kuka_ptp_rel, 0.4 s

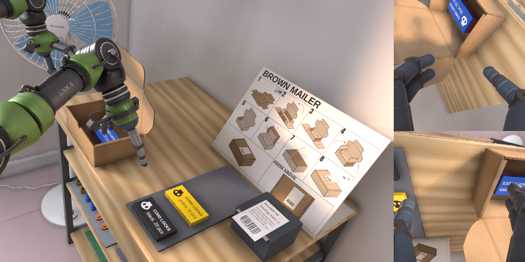R joints -14 -10 109 -35 -101 -69, 430 -196 895, 22 8 -97, 15 98 12, 126, tips 0 -75 146, 12 74 147, -12 74 147. L joints 7 9 88 12 -96 -81, 552 146 930, 19 -77 -61, -15 59 -79, 69, tips 0 44 145, 12 -43 147, -12 -43 147. Torso joints 738. Base. Camera -100 -666 1433, 74 38 -56, 54 -83 15

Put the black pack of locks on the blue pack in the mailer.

R: PTP_REL {A1 16.96, A2 -2.23, A3 -2.04, A4 -2.09, A5 5.26, A6 -11.33}
L: PTP_REL {A1 -0.02, A2 0.07, A3 -0.11, A4 -0.01, A5 0.03, A6 0.01}
L: GRIP(69.1)
